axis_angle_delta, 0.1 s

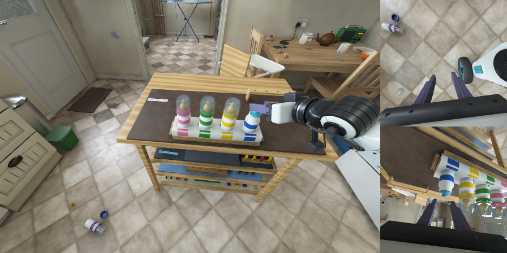R 564 -246 1028, 82 17 -54, -20 98 0, 44. L 57 347 403, 0 0 -100, 0 -100 0, 50. Base. Head 0 46. Camera 151 0 1351, 70 0 -72, 0 -100 0

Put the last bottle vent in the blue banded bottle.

right position: -0.7 -0.1 1.5
left position: 0.0 0.0 0.0; rotation: 0.96 -0.26 -0.08 0.1
base: 0.0 0.0 0.0
